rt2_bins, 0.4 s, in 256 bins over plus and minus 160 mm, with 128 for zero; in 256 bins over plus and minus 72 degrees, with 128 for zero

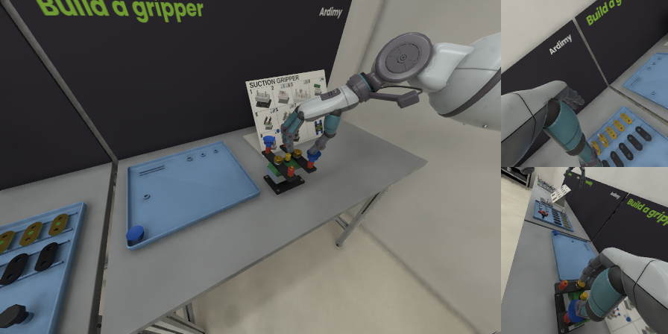R 576 -265 175, 6 12 -99, 40 91 13, 44, tips 22 28 153, 33 92 155, 9 92 154. L 504 548 357, 0 0 -100, -100 0 0, 119, tips 21 14 152, 30 -130 154, 6 -130 154. Base. Head -15 42. Camera 235 -21 446, 72 -19 -66, -26 -97 0

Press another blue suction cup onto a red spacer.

0 128 129 138 128 128 128 119 128 119 128 128 133 128 128 133 128 128 128 128 128 128 128 0 128 128 128 128 128 128 128 128 128 128 128 128 128 128
